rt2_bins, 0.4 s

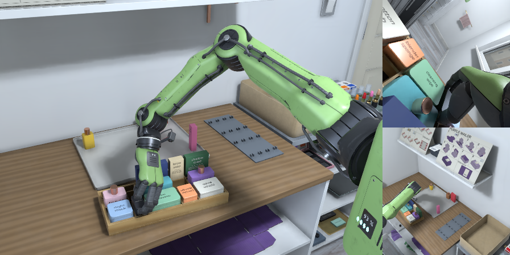R 458 -393 53, 44 9 -89, -21 98 0, 51, tips 17 12 125, 20 78 125, 4 79 125, -10 40 66. Base. Camera 502 319 662, -21 -85 -48, -97 23 2

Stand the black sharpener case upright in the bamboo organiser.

0 128 128 128 128 128 128 86 126 116 127 128 133 128 129 133 128 128 128 128 128 128 128
